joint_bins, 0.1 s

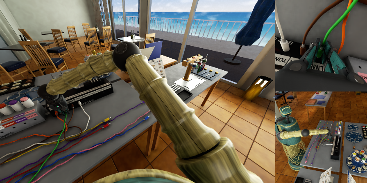R joints 112 -13 61 78 -76 -55 63, 715 382 870, 26 12 -96, -41 91 0, 16. Torso joints 567. Base. Camera 134 -19 1428, 76 -18 -62, -22 -97 0

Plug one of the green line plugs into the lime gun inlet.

128 128 128 128 128 128 128 0 128 128 128 128
